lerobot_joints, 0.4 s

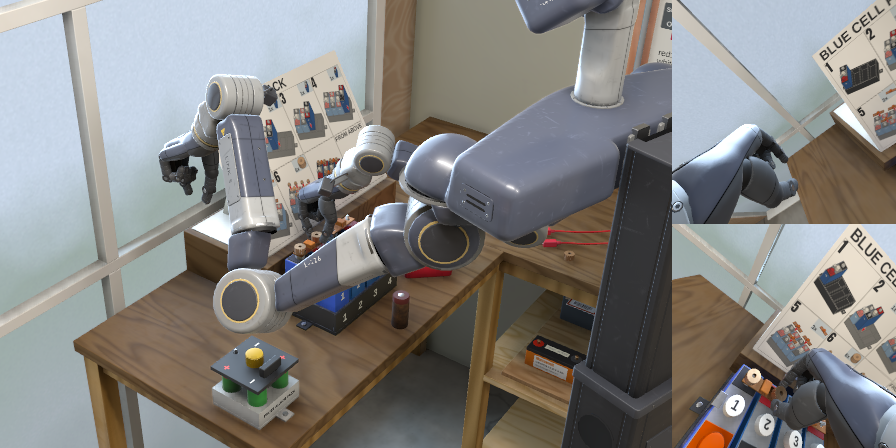R joints -12 45 -37 75 7 -80 32, 553 84 147, 0 0 -100, 96 28 0, 8, tips 16 31 124, 15 63 126, 7 44 70, -10 42 62, -21 40 56. L joints 45 63 -38 96 33 -105 24, 547 334 324, 0 0 -100, -97 -26 0, 14, tips 15 -26 125, 15 -67 125, 6 -44 74, -10 -40 66, -22 -39 59. Torso joints 632. Base. Camera -666 954 1085, 68 -51 -52, -60 -80 1
{"right_j1.pos": -11.9, "right_j2.pos": 44.8, "right_j3.pos": -36.8, "right_j4.pos": 75.5, "right_j5.pos": 7.0, "right_j6.pos": -79.9, "right_j7.pos": 32.0, "right_grip.pos": 8, "right_thumb_x.pos": 16.4, "right_thumb_y.pos": 30.7, "right_thumb_z.pos": 124.2, "right_index_x.pos": 15.1, "right_index_y.pos": 62.7, "right_index_z.pos": 126.0, "right_middle_x.pos": 6.9, "right_middle_y.pos": 44.5, "right_middle_z.pos": 70.2, "right_ring_x.pos": -9.7, "right_ring_y.pos": 41.9, "right_ring_z.pos": 62.0, "right_little_x.pos": -20.9, "right_little_y.pos": 40.5, "right_little_z.pos": 55.8, "left_j1.pos": 45.1, "left_j2.pos": 62.9, "left_j3.pos": -38.3, "left_j4.pos": 95.7, "left_j5.pos": 33.2, "left_j6.pos": -105.1, "left_j7.pos": 24.5, "left_grip.pos": 14, "left_thumb_x.pos": 15.4, "left_thumb_y.pos": -26.5, "left_thumb_z.pos": 124.6, "left_index_x.pos": 15.3, "left_index_y.pos": -66.9, "left_index_z.pos": 125.2, "left_middle_x.pos": 6.5, "left_middle_y.pos": -43.6, "left_middle_z.pos": 74.1, "left_ring_x.pos": -9.7, "left_ring_y.pos": -40.0, "left_ring_z.pos": 65.8, "left_little_x.pos": -21.5, "left_little_y.pos": -38.8, "left_little_z.pos": 59.4, "t1.pos": 632.3, "forward.pos": 0.0, "left.pos": 0.0, "turn_left.pos": 0.0}

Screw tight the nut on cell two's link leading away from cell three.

{"right_j1.pos": -11.9, "right_j2.pos": 44.8, "right_j3.pos": -36.8, "right_j4.pos": 75.4, "right_j5.pos": 7.0, "right_j6.pos": -80.0, "right_j7.pos": 32.0, "right_grip.pos": 11, "right_thumb_x.pos": 4.5, "right_thumb_y.pos": 30.2, "right_thumb_z.pos": 123.9, "right_index_x.pos": 25.9, "right_index_y.pos": 62.9, "right_index_z.pos": 125.7, "right_middle_x.pos": 6.9, "right_middle_y.pos": 44.4, "right_middle_z.pos": 69.3, "right_ring_x.pos": -9.7, "right_ring_y.pos": 41.8, "right_ring_z.pos": 61.7, "right_little_x.pos": -20.9, "right_little_y.pos": 40.5, "right_little_z.pos": 55.4, "left_j1.pos": 45.1, "left_j2.pos": 62.9, "left_j3.pos": -38.3, "left_j4.pos": 95.7, "left_j5.pos": 33.2, "left_j6.pos": -105.0, "left_j7.pos": 24.5, "left_grip.pos": 14, "left_thumb_x.pos": 15.5, "left_thumb_y.pos": -26.3, "left_thumb_z.pos": 124.7, "left_index_x.pos": 15.1, "left_index_y.pos": -66.8, "left_index_z.pos": 125.1, "left_middle_x.pos": 6.4, "left_middle_y.pos": -43.6, "left_middle_z.pos": 73.8, "left_ring_x.pos": -9.7, "left_ring_y.pos": -40.2, "left_ring_z.pos": 65.7, "left_little_x.pos": -21.1, "left_little_y.pos": -38.8, "left_little_z.pos": 58.7, "t1.pos": 632.3, "forward.pos": 0.0, "left.pos": -0.1, "turn_left.pos": 0.0}
